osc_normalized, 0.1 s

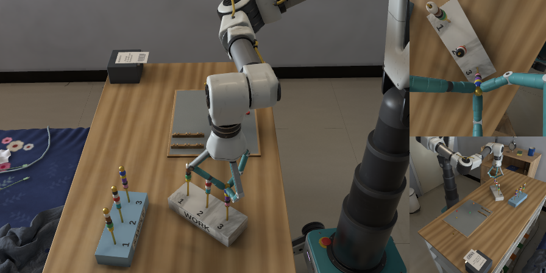R 464 149 933, -1 0 -100, -97 26 1, 8, tips 0 -10 166, 9 6 167, -9 5 167. Base. Camera 552 836 1729, -4 -75 -66, -100 9 -4

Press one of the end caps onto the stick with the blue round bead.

[0.000, 0.000, 0.000, 0.000, 0.000, 0.000, 0.89, 0.000, -0.023, 0.010, 0.030, 0.019, 0.012, -0.026, 0.016, 0.009, 0.000, 0.000, 0.000]
